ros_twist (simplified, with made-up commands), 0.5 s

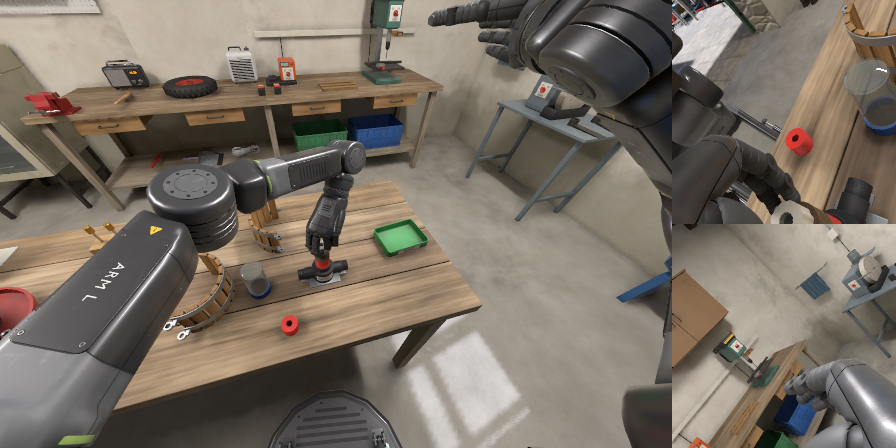R 512 -222 566, 87 49 -10, 49 -87 3, 96, tips 15 -12 123, 21 106 124, 4 106 125, -13 107 122, -28 104 102. L 465 -1 142, 0 0 -100, 88 -48 0, 23, tips 15 -27 124, 24 -65 125, 6 -66 125, -10 -40 63, -21 -39 57. Base. Head -4 42. Camera 104 -9 585, 70 -6 -72, -8 -100 0

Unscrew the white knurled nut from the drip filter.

right_twist: {linear: {x: 0.000, y: 0.001, z: 0.000}, angular: {x: 0.00, y: 0.00, z: 0.00}}
right_gripper: {position: 0.096}
right_thumb: {thumb_x: 0.000, thumb_y: 0.000, thumb_z: 0.000}
right_index: {index_x: 0.000, index_y: 0.000, index_z: 0.000}
right_middle: {middle_x: 0.000, middle_y: 0.000, middle_z: 0.000}
right_ring: {ring_x: 0.000, ring_y: 0.000, ring_z: 0.000}
right_little: {little_x: 0.000, little_y: 0.000, little_z: 0.000}
left_twist: {linear: {x: 0.000, y: 0.000, z: -0.001}, angular: {x: 0.00, y: 0.00, z: 1.90}}
left_gripper: {position: 0.008}
left_thumb: {thumb_x: 0.000, thumb_y: 0.000, thumb_z: 0.000}
left_index: {index_x: 0.000, index_y: 0.003, index_z: -0.001}
left_middle: {middle_x: 0.000, middle_y: 0.002, middle_z: -0.001}
left_ring: {ring_x: 0.000, ring_y: 0.000, ring_z: -0.009}
left_little: {little_x: 0.000, little_y: -0.002, little_z: -0.007}
cmd_vel: {linear: {x: 0.000, y: 0.000}, angular: {z: 0.000}}
head: {pan: 0.00, tilt: 0.00}
